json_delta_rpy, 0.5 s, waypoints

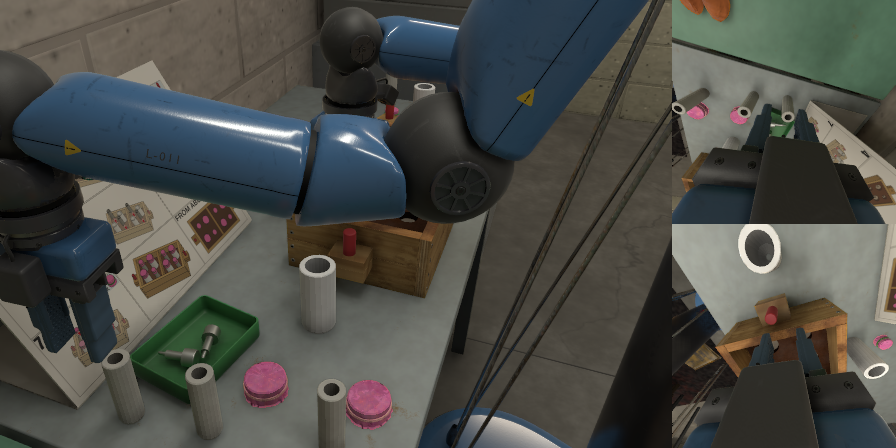R 363 -20 141, 0 0 -100, 97 -23 0, 35. L 534 339 183, 0 0 -100, 100 -4 0, 35. Base. Camera 220 647 555, 19 -81 -55, -97 -23 0

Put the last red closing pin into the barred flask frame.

{"right": {"position": {"x": 14.1, "y": -44.9, "z": 2.0}, "rotation": {"roll": -0.2, "pitch": 0.0, "yaw": -6.7}}, "left": {"position": {"x": 0.2, "y": -0.4, "z": 0.0}}, "base": {"forward": -0.1, "left": -1.6, "turn_left": 0.0}}
